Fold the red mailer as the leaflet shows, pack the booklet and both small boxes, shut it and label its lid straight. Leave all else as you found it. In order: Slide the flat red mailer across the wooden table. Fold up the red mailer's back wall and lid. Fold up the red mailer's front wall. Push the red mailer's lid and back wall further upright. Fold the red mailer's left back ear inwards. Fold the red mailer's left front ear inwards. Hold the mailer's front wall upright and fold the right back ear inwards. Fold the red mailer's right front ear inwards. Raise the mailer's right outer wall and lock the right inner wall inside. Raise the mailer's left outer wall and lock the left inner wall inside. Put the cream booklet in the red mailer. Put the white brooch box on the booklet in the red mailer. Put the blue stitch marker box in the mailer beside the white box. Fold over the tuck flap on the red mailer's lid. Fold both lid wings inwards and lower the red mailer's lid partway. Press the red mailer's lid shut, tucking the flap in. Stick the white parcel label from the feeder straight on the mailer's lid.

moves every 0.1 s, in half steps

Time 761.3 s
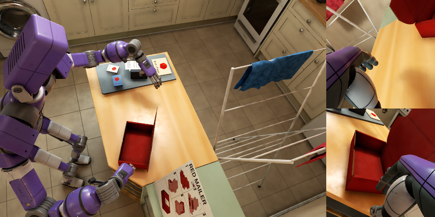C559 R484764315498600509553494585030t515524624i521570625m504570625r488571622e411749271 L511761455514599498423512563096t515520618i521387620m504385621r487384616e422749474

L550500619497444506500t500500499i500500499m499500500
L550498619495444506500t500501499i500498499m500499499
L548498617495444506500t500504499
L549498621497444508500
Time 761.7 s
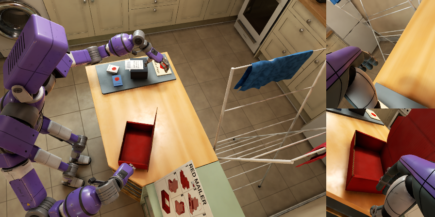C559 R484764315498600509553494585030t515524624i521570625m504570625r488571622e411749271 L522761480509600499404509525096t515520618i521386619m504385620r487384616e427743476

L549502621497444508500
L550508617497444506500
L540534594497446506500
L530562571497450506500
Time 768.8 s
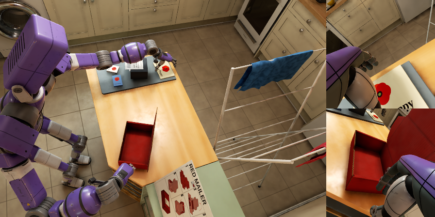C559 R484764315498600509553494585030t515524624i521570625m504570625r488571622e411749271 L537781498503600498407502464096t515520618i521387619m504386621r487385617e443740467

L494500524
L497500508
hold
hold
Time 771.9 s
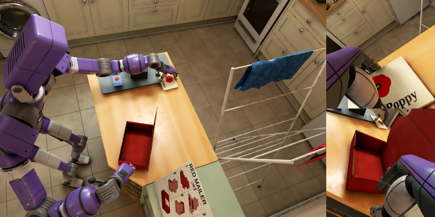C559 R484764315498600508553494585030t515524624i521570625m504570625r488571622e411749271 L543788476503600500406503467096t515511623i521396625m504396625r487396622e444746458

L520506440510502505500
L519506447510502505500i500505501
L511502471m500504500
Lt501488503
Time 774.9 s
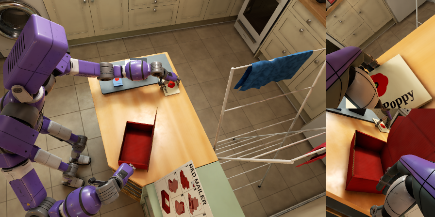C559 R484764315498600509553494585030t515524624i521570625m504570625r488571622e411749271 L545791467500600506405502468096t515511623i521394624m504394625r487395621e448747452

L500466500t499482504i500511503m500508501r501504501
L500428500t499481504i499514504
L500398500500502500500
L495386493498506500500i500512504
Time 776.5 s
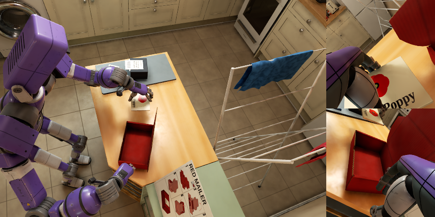C559 R484764315498600509553494585030t515524624i521570625m504570625r488571622e411749271 L498762415502600500400502493096t515512623i522395625m504396625r487396622e429763450

L479506374498512502500
L496506371496514502500i499510503m500505501
L502508370496514502500
L502506372496512502500e536490431
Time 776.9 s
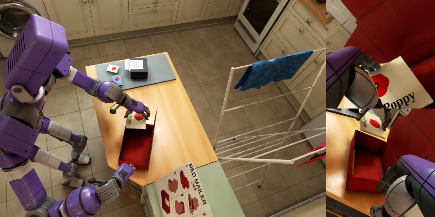C559 R484764315498600508553494585030t515524624i521570625m504570625r488571622e411749271 L495763388501600499400501502096t515512623i521395625m504396625r487396622e435765433

L499504373496512500500e545478450
L501506382496512500500e551466466
L501510402498508500500e548464478
L503514426498506500500e539468485
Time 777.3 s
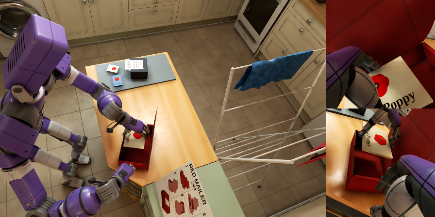C559 R484764315498600508553494585030t515524624i521570625m504570625r488571622e411749271 L496765363501600498401502510096t515512623i521395625m504396625r487396622e446758424

L502524458e524478502
L503526484e511488517
L502518496e505494514
hold
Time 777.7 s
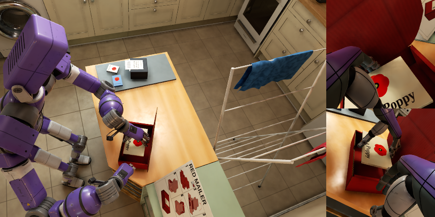C559 R484764315498600509553494585030t515524624i521570625m504570625r488571622e411749271 L496770357501600497401502511096t515512623i521395625m504396625r487396622e449755425

L500500500
hold
R500502504 L500506502
R497510528500506500500 L500534502
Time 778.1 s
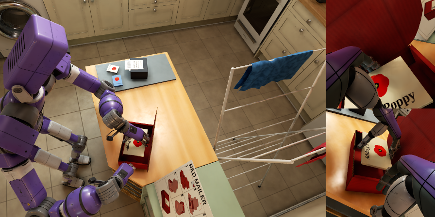C559 R484764315498600509553494585030t515524624i521570625m504570625r488571622e411749271 L496770357501600497401502512096t515512623i521395625m504396625r487396622e449755426

R495518554502514500500 L502564504
R494522566502516500500 L500570504
R492522564500514500500 L500560502
R495528538500508500500 L500548500
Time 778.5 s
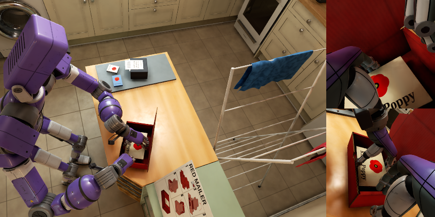C559 R482770329499600509562494578030t515524624i521570625m504570625r488571622e410754276 L496785357501600497401501512096t515512623i521395625m504396625r487396622e444760428

R499534512 L500536500
R500524500 L500524498e495502508
L500516500
Rm500501501 L500508500
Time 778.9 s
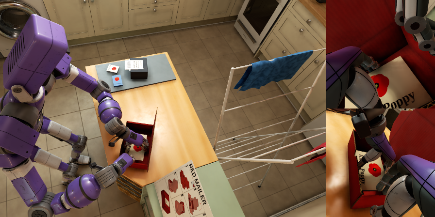C559 R483773329500600510562493578030t515524624i521570625m504569624r488571622e408756277 L496790357501600497401502511096t515512623i521395624m504396625r487396622e442761429

hold
Rm500502501 L500500500
hold
Lt500485503i499508502m501504500r500503501
Rm499502502 Lt500495501i500502501m500501500r500501500
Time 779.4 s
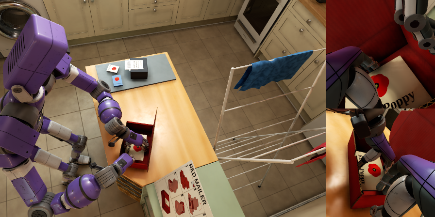C559 R483773329500600510562493578030t515524624i521570625m504569624r488571622e408756277 L496790357501600496401502511096t515512623i521395624m504396625r487396622e442761430

L500498500t500501500i500499500m500499500r500499500
Rm499503502 Lt500501500m500498500r500498500
L500492500t500501500i500498499m500498500r500497500
Rm500504502 L500468500t500503499i500498499m500498499r500497499
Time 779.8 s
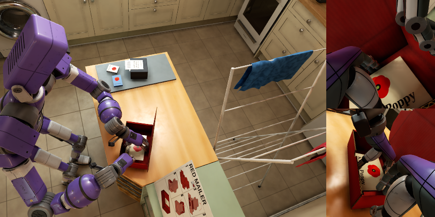C559 R483773329500600510562492578030t515524624i521570625m504569624r488571622e408756277 L496789357501600497401502511096t515513623i521394624m504394625r487393622e442761430

L502440498t500505498i500497498m500497498r500497499
Rm500504503 L502412498i500498499m500498499
L500404500t500505498
L498436500
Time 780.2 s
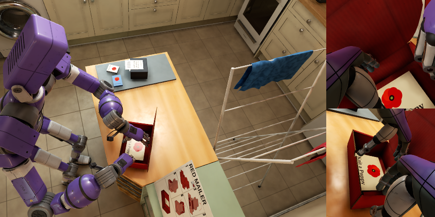C559 R483772329500600510562492578030t515524624i521570625m504569625r488571622e408756277 L496771357502600496401502512096t515517621i521391622m504391624r487391621e447757427

Rm500505502 Lt500504498
Lt500499500
Lt500497501i500501500
Rm499505502 Lt500496501
R498508500500500502500 Lt500497501
R501492484m499506502 L501486514t500496502i500501501r500503501e507492515
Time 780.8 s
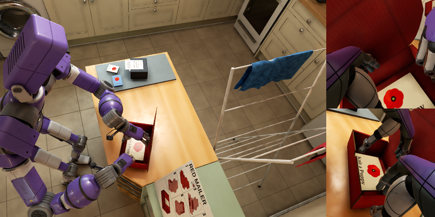C559 R483773329500599510562492578030t515524624i521570625m504569625r488571622e408756277 L496770357501600497401502511096t515515621i521392623m504391624r487391621e448756426

R508462457 L498462542t500494502m500501500e511486533
R513450447m500501500 L495458576t500499501m500502501e501488560
R507468463m501497499 L490480606500502500500t500498500m500501500
R504486480m501496498 L489498624t500493502i500505502m500502501
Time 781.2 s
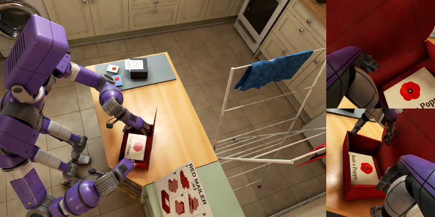C559 R484765320499599510562493578032t515524624i521570625m504573626r488571622e410751273 L495763372502600496401502512096t515512623i521393624m504393625r487394622e448754438

L486504629t499500500i500501500m500499500
L481504627t500501500i500501501m500502501
Rm500499500 L471506626500502500500
L461506625e410456626
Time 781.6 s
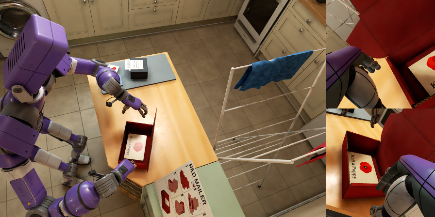C559 R484765320499599510562493578031t515524624i521570625m504571625r488571622e410751273 L490764400502600496401502513096t515511623i521396625m504394625r487394622e433751464

L455508618
L457508603502500502500
L467506577
L474504562e438416565
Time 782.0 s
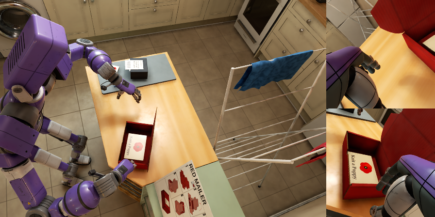C559 R484765320499599510562493578031t515524624i521570625m504570625r488571622e410751273 L481766422501600496401502514096t515511623i521395624m504395625r487394622e413737487

L477504556500502500500e443412553
L475504556e431454530
L472504562e414524498
L469506572e399554481
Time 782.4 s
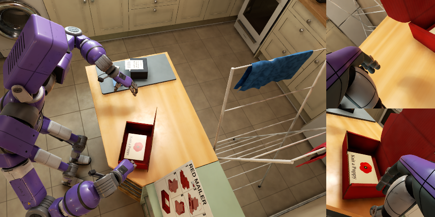C559 R484765320499599510562493578031t515524624i521570625m504570625r488571622e410751273 L476766434502600496401502515096t515511623i521395624m504395625r487394622e398729493

L465508581e398546475
L457508597502502502500e392530472
L450508614
L449508620
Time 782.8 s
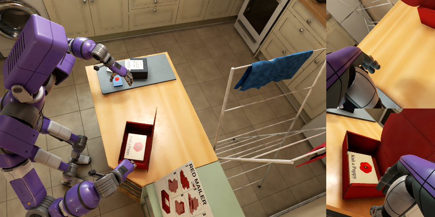C559 R484765320499599510562493578031t515524624i521570625m504570625r488571622e410751273 L467768455501600496401502516096t515511623i521395624m504395625r487394622e374736487

L447510622
L449510618502502500500
L449512616
L454518604
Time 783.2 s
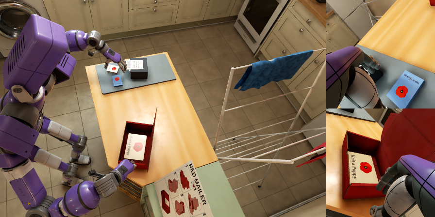C559 R484765320499599510562493578031t515524624i521570625m504570625r488571622e410751273 L456770481502600496401502517096t515511623i521395624m504395625r487394622e359736481

L465528581
L480542548
L492546519
L498530504
